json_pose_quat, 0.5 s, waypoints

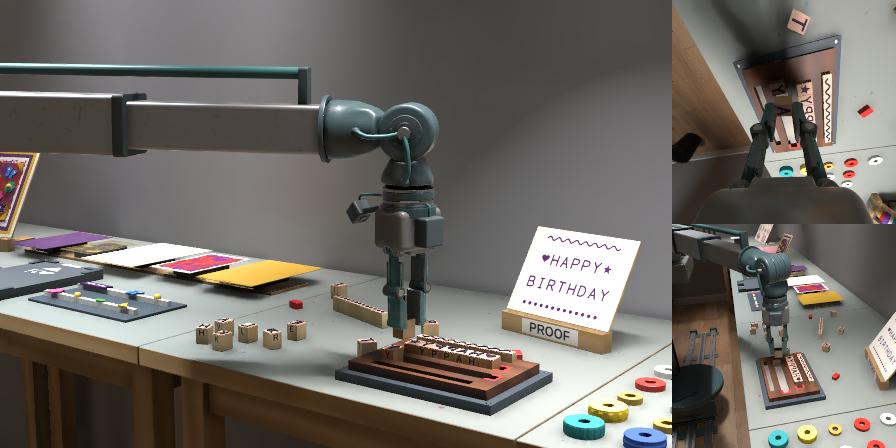R 459 -828 81, 0 0 -100, 98 -18 0, 21. Base. Camera -551 -1499 381, 78 61 -15, 61 -79 0
{"arm": {"position": [0.459, -0.828, 0.081], "rotation": [0.001, -0.769, -0.639, 0.000], "gripper": 0.021}, "base": [0.000, 0.000, 0.000]}

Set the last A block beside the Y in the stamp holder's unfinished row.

{"arm": {"position": [0.454, -0.835, 0.061], "rotation": [-0.001, -0.710, -0.705, 0.000], "gripper": 0.011}}
